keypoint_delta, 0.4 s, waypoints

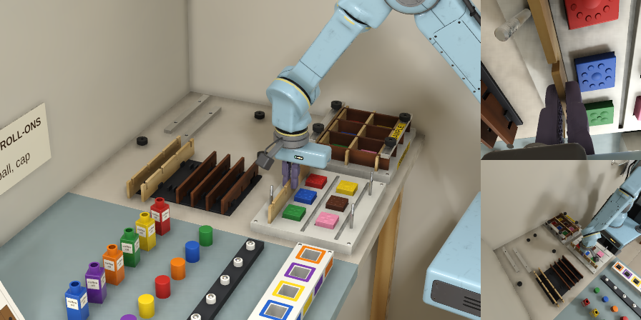R 104 803 1382, 0 100 0, 92 0 -40, 5. Camera 855, 0 48 88, 100 -1 0

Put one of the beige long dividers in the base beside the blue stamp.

R500504500505500499496500502
